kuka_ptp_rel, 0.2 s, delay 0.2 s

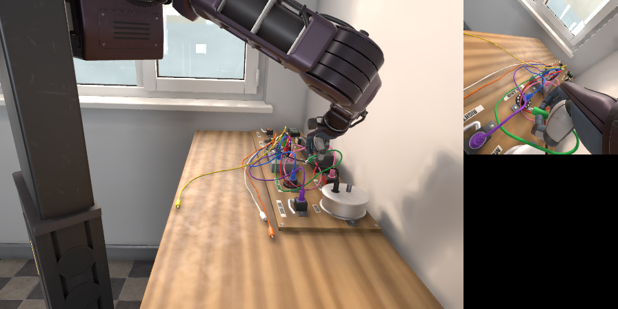R joints 43 55 -67 87 92 -43 -47, 471 -209 120, -1 0 -100, 47 88 0, 2, tips 14 29 90, 16 47 91, 5 38 51, -9 37 46, -19 36 42. Torso joints 819. Base. Camera -185 -641 420, 60 71 -36, 77 -64 3

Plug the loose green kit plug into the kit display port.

GRIP(0.0)
SET_middle({middle_x 0.0, middle_y -1.0, middle_z 1.1})
SET_ring({ring_x 0.7, ring_y 0.0, ring_z 1.8})
SET_little({little_x 0.7, little_y -1.0, little_z 1.0})
